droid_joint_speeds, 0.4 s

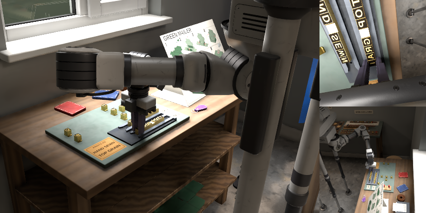R joints -58 95 106 128 96 75 18, 610 -24 47, 0 0 -100, -100 -4 0, 17. Torso joints 608. Base. Camera -117 678 618, 60 -67 -44, -73 -68 3

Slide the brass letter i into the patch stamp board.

[0.00, 0.00, 0.00, 0.00, 0.00, 0.00, 0.00, 0.71, 0.000, 0.000, 0.000, 0.000]
